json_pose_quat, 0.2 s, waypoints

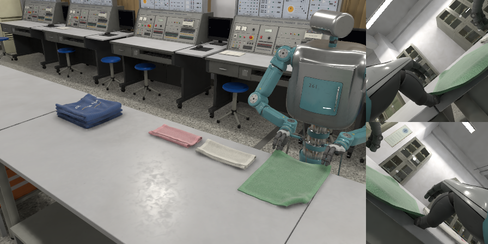R 543 -54 836, 78 3 -62, 62 3 79, 58, tips 15 9 124, 21 81 125, 4 82 125. L 543 165 835, 79 -3 -62, -62 3 -79, 59, tips 15 -8 124, 21 -82 125, 4 -82 125. Base. Camera 1854 376 1598, -72 -55 -42, -61 79 0
{"right": {"position": [0.543, -0.054, 0.836], "rotation": [0.303, 0.621, 0.651, 0.314], "gripper": 0.058, "thumb": [0.015, 0.009, 0.124], "index": [0.021, 0.081, 0.125], "middle": [0.004, 0.082, 0.125]}, "left": {"position": [0.543, 0.165, 0.835], "rotation": [0.303, -0.622, 0.649, -0.315], "gripper": 0.059, "thumb": [0.015, -0.008, 0.124], "index": [0.021, -0.082, 0.125], "middle": [0.004, -0.082, 0.125]}, "base": [0.000, 0.000, 0.000]}

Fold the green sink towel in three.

{"right": {"position": [0.542, -0.055, 0.836], "rotation": [0.305, 0.620, 0.651, 0.315], "gripper": 0.054, "thumb": [0.015, 0.010, 0.124], "index": [0.021, 0.076, 0.125], "middle": [0.004, 0.078, 0.125]}, "left": {"position": [0.541, 0.165, 0.836], "rotation": [0.307, -0.620, 0.648, -0.318], "gripper": 0.054, "thumb": [0.015, -0.010, 0.124], "index": [0.021, -0.077, 0.125], "middle": [0.004, -0.078, 0.125]}}
